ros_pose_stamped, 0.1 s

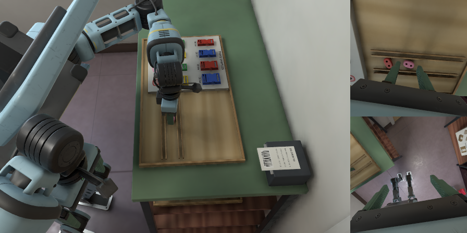R 396 -173 311, 0 0 -100, 0 -100 0, 110. L 447 238 43, 0 0 -100, 18 -98 0, 43. Base. Camera 641 -337 907, -17 55 -82, 96 27 -2
right_pose: {position: {x: 0.3961, y: -0.1731, z: 0.3109}, orientation: {x: -1.000, y: 0.000, z: 0.000, w: 0.000}}
right_gripper: {position: 0.1100}
left_pose: {position: {x: 0.4467, y: 0.2383, z: 0.0432}, orientation: {x: 0.996, y: 0.088, z: 0.000, w: 0.002}}
left_gripper: {position: 0.0433}
base: {forward: 0.0000, left: 0.0000, turn_left: 0.000}

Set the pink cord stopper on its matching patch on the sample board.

right_pose: {position: {x: 0.3960, y: -0.1731, z: 0.3110}, orientation: {x: -1.000, y: 0.000, z: 0.000, w: 0.000}}
left_pose: {position: {x: 0.4473, y: 0.2392, z: 0.0305}, orientation: {x: 0.996, y: 0.089, z: 0.001, w: 0.002}}
